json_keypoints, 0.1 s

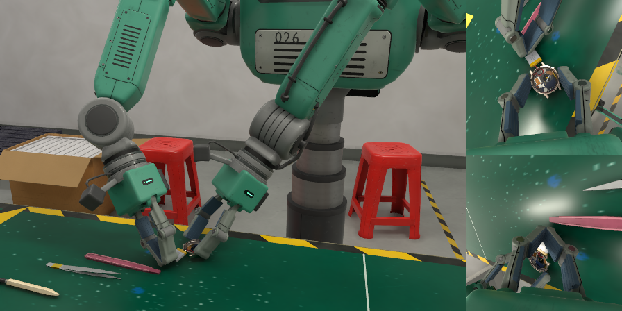R 603 -113 17, 19 54 -82, -26 -77 -58, 0. L 548 -89 18, 45 -46 -77, -71 -70 0, 41. Camera 1062 176 347, -88 -35 -31, -37 93 0
{"right": {"points": [580.4, -178.8, 114.5, 606.0, -105.7, 22.3, 600.8, -121.2, 10.7]}, "left": {"points": [494.0, -34.4, 109.8, 526.8, -110.7, 17.9, 570.2, -67.6, 17.9]}}

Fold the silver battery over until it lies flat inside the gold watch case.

{"right": {"points": [579.1, -178.3, 120.9, 604.0, -105.1, 28.7, 598.7, -120.5, 17.1]}, "left": {"points": [494.1, -34.7, 108.3, 528.3, -109.3, 16.3, 568.3, -69.5, 16.2]}}
